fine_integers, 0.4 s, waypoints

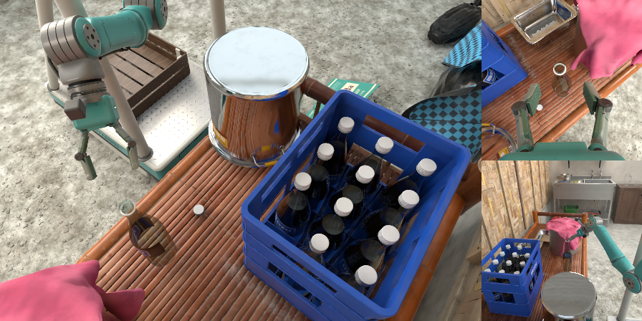R 698 -489 349, 58 -41 -71, -58 -81 0, 70. Camera 1089 -578 867, -34 41 -85, 79 62 -2
69824,-48889,34875,25735,-8280,10696,6971

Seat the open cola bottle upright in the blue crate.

72288,-50200,31798,25755,-8284,10662,6669
